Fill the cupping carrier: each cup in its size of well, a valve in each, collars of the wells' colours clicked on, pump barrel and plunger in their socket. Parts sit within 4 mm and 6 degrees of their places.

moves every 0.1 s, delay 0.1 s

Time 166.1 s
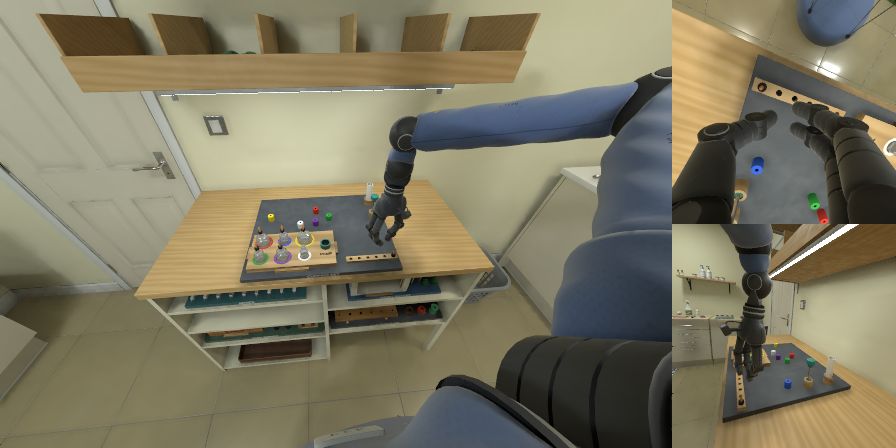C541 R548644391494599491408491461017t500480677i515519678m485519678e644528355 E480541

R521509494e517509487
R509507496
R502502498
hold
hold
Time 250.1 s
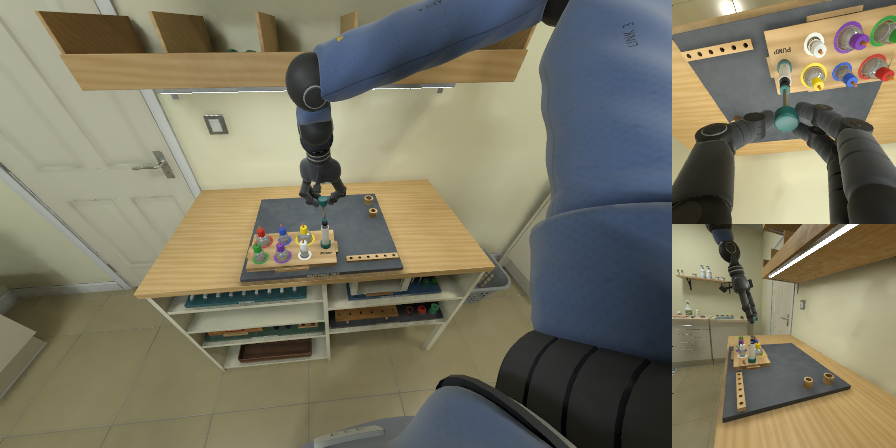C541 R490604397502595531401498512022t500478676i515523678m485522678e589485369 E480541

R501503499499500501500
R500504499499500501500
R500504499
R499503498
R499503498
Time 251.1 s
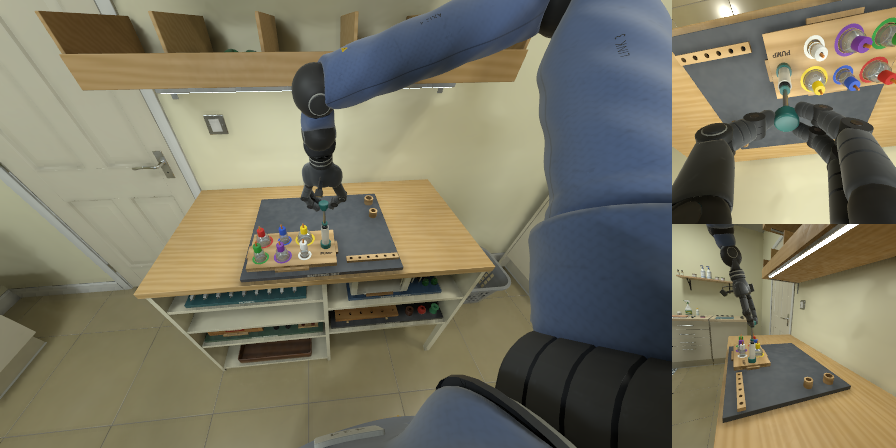C541 R490608397500596529401496512022t500478676i515523678m485522678e590488370 E480541

R499511499
R499517499
R499520499
R500521498
R500521498
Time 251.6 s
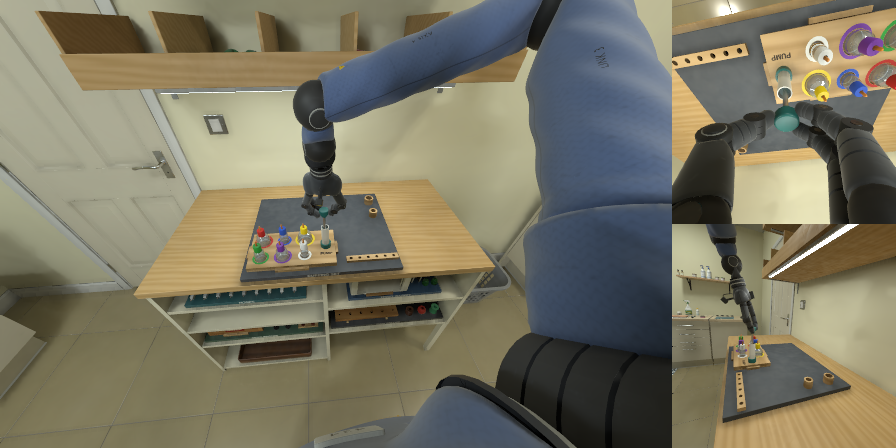C541 R490618397500596529401497512022t500478676i515523678m485522678e588494374 E480541

R499519498
R499516498
R499512498
R499508499
R499506499
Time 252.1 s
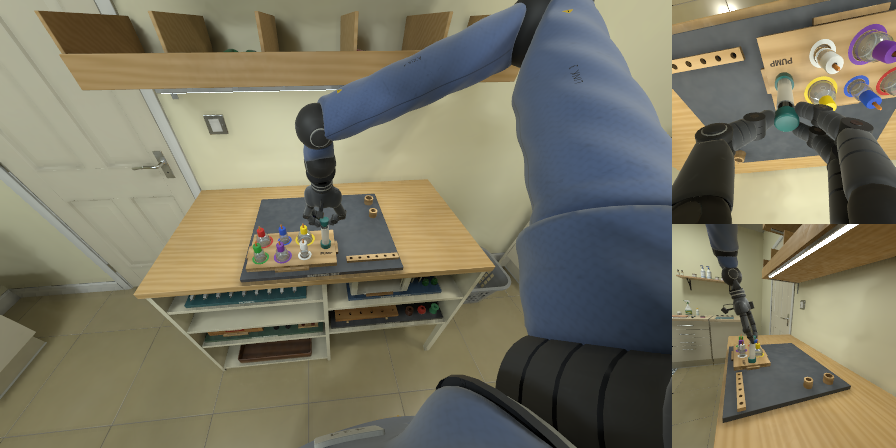C541 R490627397500596529401497512022t500478676i515523678m485522678e587499377 E480541

R500505498
R500505498
R499506499
R499504499
hold
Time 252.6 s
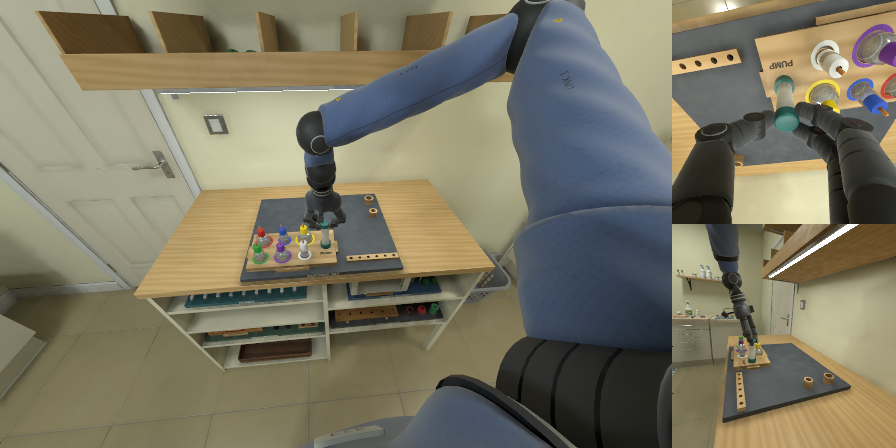C541 R490631397500596529401496512022t500478676i515523678m485522678e586502378 E480541

hold
Rt500511496i500491497m500490497
R500499499500499500500t500504499i500497499m500497499
Rt500499500i500501500m500501500
R499498498t500498500i500502500m500502500
R499497498501499500500t500497500i500503500m500503500
R499495499t500496500i500504500m500504500
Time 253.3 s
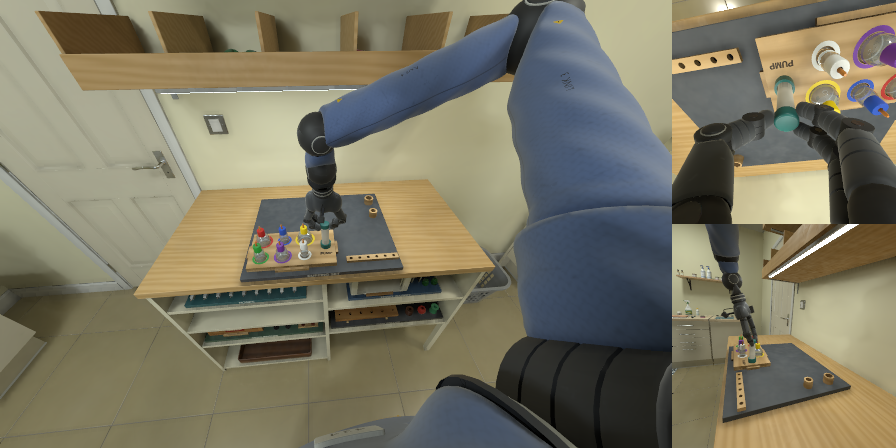C541 R490630397500596529401496511027t500476676i515525678m485524678e587502378 E480541

R500488499t500488500i500512500m500512500
R499480498t500480500i500519500m500519500
R498471495t500480500i500518500m500519500e507485492
R496464493499500500500e506482490
R492466487493500500500e504485491
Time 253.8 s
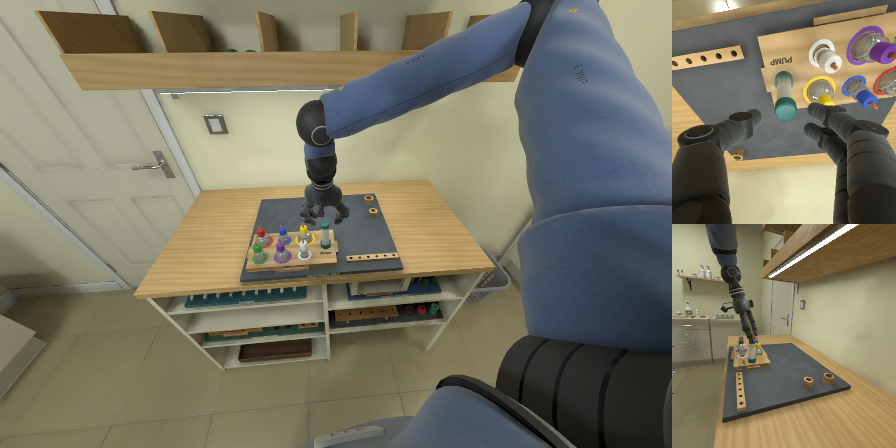C541 R490621396499595530401496510068t500454677i515545678m485544678e589495374 E480541

R488471481487501500500e501489494
R485474478484501500500
R484477476484500500500
R486482480487500500500
R490487485491501500500
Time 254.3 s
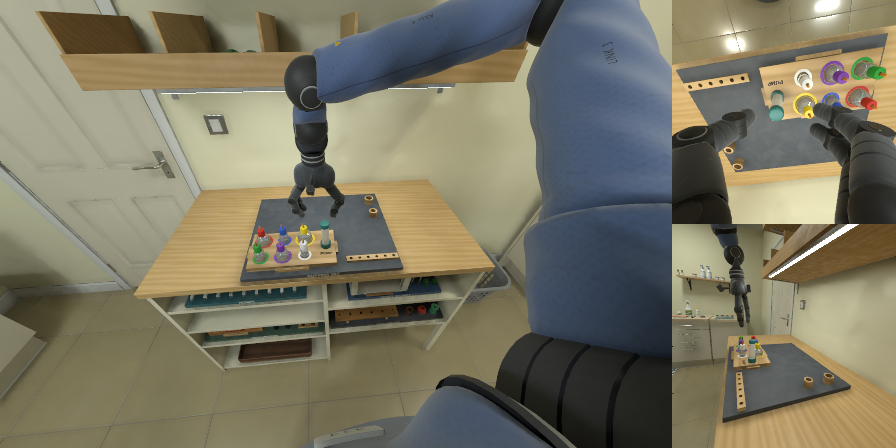C541 R484606386499600507401498511074t500451677i515548678m485548678e587490372 E480541

R495493491495501500500
hold
hold
hold
R499498499
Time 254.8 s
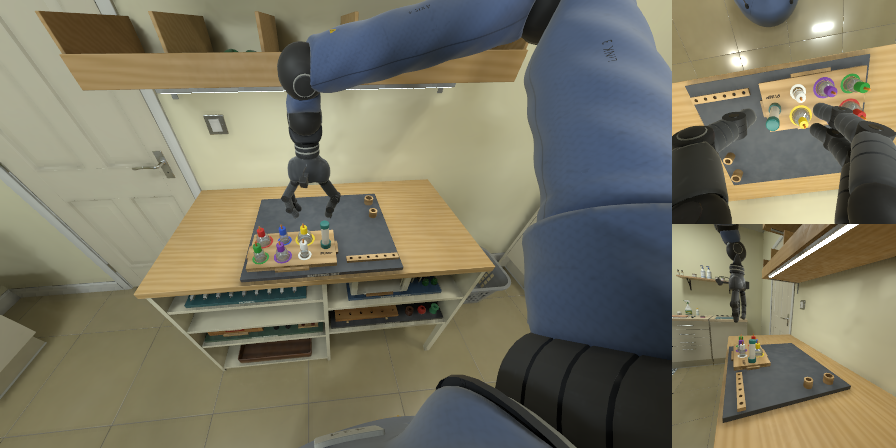C541 R482604383499600500401499512074t500451677i515548678m485548678e587490372 E480541

hold
hold
hold
hold
hold
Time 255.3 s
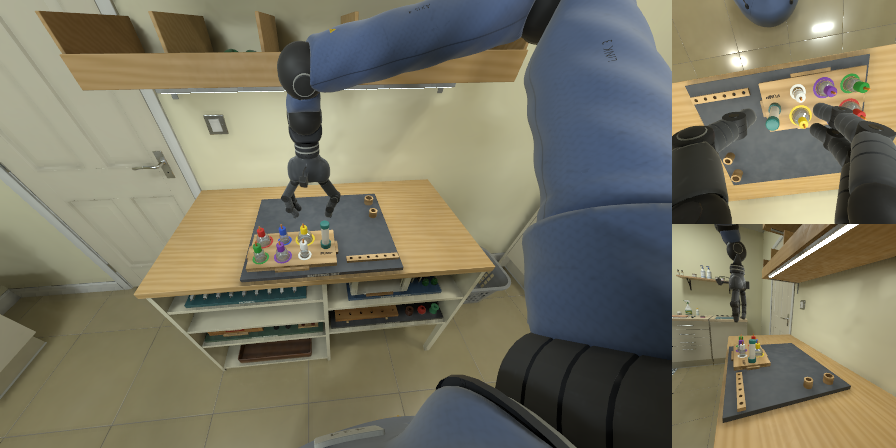C541 R482604383499600500401499512074t500451677i515548678m485548678e587490372 E480541

hold
hold
hold
hold
hold
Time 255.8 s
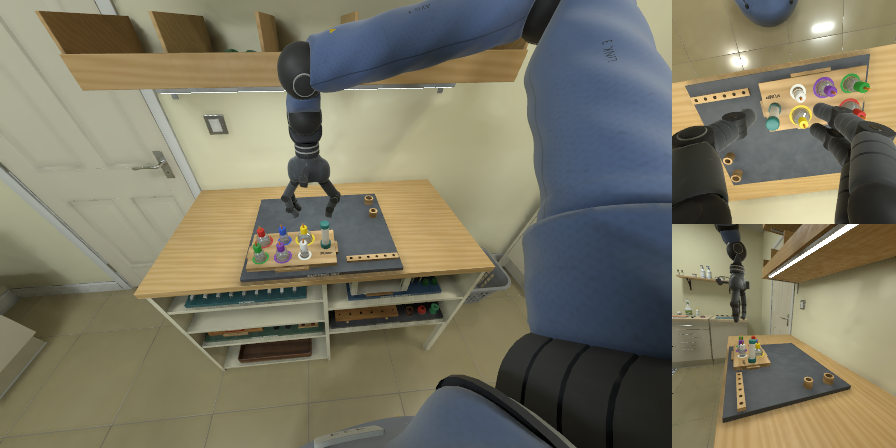C541 R482604383499600500401499512074t500451677i515548678m485548678e587490372 E480541

done
